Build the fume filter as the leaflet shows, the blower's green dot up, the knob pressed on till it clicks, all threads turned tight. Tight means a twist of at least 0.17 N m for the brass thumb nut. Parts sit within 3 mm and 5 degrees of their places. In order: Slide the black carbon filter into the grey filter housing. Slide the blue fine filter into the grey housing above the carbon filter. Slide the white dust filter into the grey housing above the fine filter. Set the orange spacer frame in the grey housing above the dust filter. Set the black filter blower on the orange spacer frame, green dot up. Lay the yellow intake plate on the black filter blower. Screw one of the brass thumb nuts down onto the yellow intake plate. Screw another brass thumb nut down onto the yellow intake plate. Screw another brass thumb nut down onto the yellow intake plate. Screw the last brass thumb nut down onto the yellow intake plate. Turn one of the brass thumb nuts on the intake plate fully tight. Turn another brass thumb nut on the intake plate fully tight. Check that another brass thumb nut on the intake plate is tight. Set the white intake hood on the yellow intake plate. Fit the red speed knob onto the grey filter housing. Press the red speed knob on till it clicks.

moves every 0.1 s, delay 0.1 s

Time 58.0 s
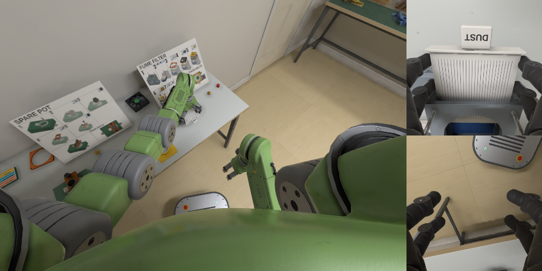C564 R539666286500600500409500459079t518452647i518547646m482548647r482452647e555622213 L481687374500600498422499437100t518559647i518443647m482443647r482559647e465605302

L500498499t500502500i500498500m500498500r500502500
L500493498t500504500i500495500m500495500r500505500
L501488497i500496500m500496500r500504500
L501486496t500501500r500501500
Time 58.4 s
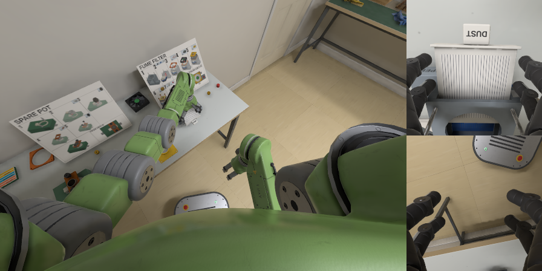C564 R539666286500600500409500459079t518452647i518547646m482548647r482452647e555622213 L481685373500600498422499437107t518563647i518439647m482439647r482563647e465605301

L501487497t500499499i500499499
hold
hold
L499499499
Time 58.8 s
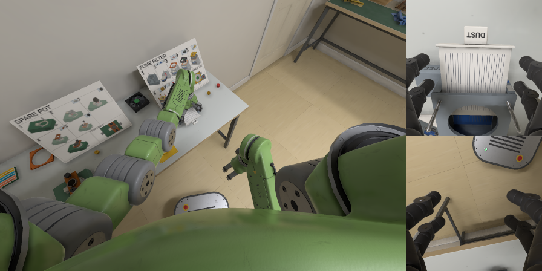C564 R539666286500600500409500459079t518452647i518547646m482548647r482452647e555622213 L482681373500600498422499437108t518562647i518438647m482438647r482563647e465607299

hold
L500499497t500497500i500503500m500501499r500498500
L505499492502500502500t500491500i500509500m500507499r500492500
L511499484505500504500t500488500i500513500m500511500r500489500
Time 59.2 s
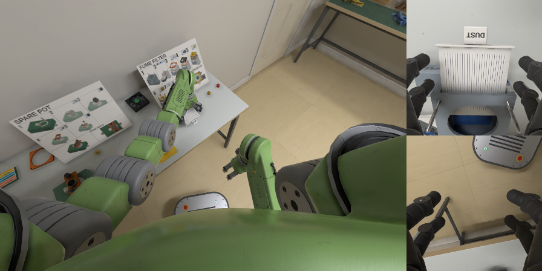C564 R539666286500600500409500459079t518452647i518547646m482548647r482452647e555622213 L482681372500600498423499437105t518560646i518439646m482439647r482561647e465607299

L518499476508500506500i500511500m500511500r500489500
L521499471510500507500t500494500i500506500m500505500r500496500
L518501475508501506500m500504500r500496500
L511505483505501504500t500498501i500514500m500513500r500487500
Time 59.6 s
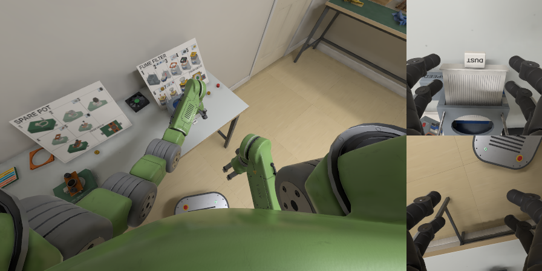C564 R539666286500600500409500459079t518452647i518547646m482548647r482452647e555622213 L489681363492599510422500437082t518549646i518451646m482450647r482551647e468618286

L505513492503500502500t500504500i500501500m500502500r500498500
L501520498t500501500i500500501m500501500r500499500
L496517504t500499500i500494500m500495500r500504500
L491509509
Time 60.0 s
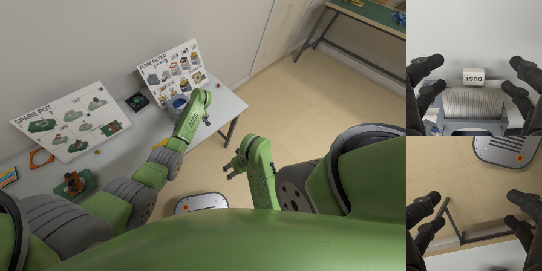C564 R539666287500600500409500459079t518452647i518547646m482548647r482452647e555622213 L491687361489598514422500437080t518550647i518455647m482454647r482546647e469622281

L487502513m500498500
L486499516
L485498517
L485498517
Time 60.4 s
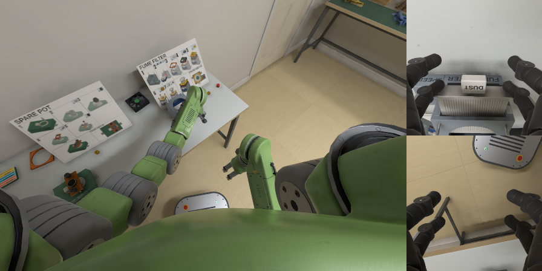C564 R539666286500600500409500459079t518452647i518547646m482548647r482452647e555622213 L486688367489598513422500437080t518548647i518452647m482452647r482547647e468620285

L486498515
L488498513
L491499509
L493499507
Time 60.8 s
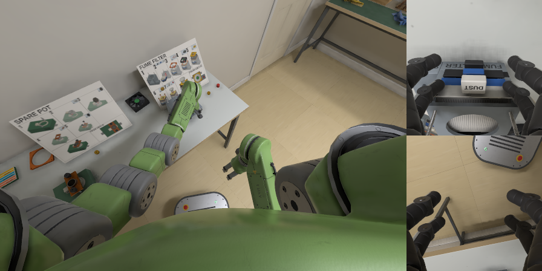C564 R539666286500600500409500459079t518452647i518547646m482548647r482452647e555622213 L481688373489599513422500437080t518548647i518452647m482452647r482547647e467616291

L496499503
hold
hold
Lr500501500
